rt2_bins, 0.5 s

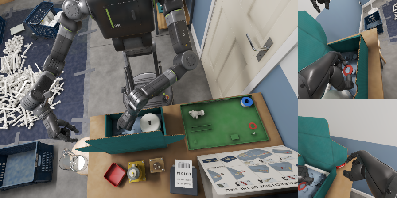R 569 -284 1060, 15 59 -79, 98 3 20, 5, tips 15 38 124, 21 80 126, 5 36 72, -9 33 67, -20 34 62. L 507 -73 903, -1 1 -100, -58 81 1, 20, tips 17 -22 107, 17 -69 108, 6 -45 65, -10 -42 58, -22 -41 53. Base. Camera 790 110 1776, -43 -6 -90, 10 99 -11

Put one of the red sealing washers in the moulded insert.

0 128 128 128 128 128 128 242 128 128 128 128 128 128 128 128 128 128 128 128 128 128 128 127 127 113 127 128 128 244 128 128 128 128 128 128 128 128 128 128 128 128 128 128 128 128 128 128
